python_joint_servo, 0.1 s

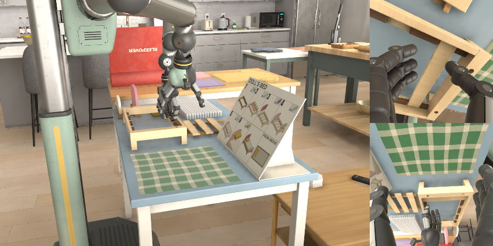R joints 111 87 -124 139 -69 0 -39, 315 -301 227, 1 26 -97, -100 2 0, 126, tips 0 -75 145, 23 74 147, 0 74 147, -23 74 147. L joints 87 6 -119 112 -62 -15 -58, 344 -9 107, 1 -4 -100, 32 -95 4, 41, tips 0 30 145, 23 -29 146, 0 -29 146, -23 -28 146. Torso joints 804. Base. Camera 15 -1417 534, 26 92 -31, 96 -28 -3
right.servo_j([1.942, 1.516, -2.168, 2.434, -1.198, -0.001, -0.675])
right.gripper.move(0.126)
right.move_thumb(0.000, -0.075, 0.145)
right.move_index(0.023, 0.074, 0.147)
right.move_middle(0.000, 0.074, 0.147)
right.move_ring(-0.023, 0.074, 0.147)
left.servo_j([1.514, 0.102, -2.074, 1.960, -1.078, -0.264, -1.013])
left.gripper.move(0.041)
left.move_thumb(0.000, 0.030, 0.145)
left.move_index(0.023, -0.029, 0.146)
left.move_middle(0.000, -0.029, 0.146)
left.move_ring(-0.023, -0.028, 0.146)
torso.move(0.804)
base.move(0.000, 0.000, 0.000)

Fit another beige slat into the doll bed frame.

left.servo_j([1.514, 0.139, -2.058, 1.899, -1.089, -0.236, -0.944])
left.gripper.move(0.040)
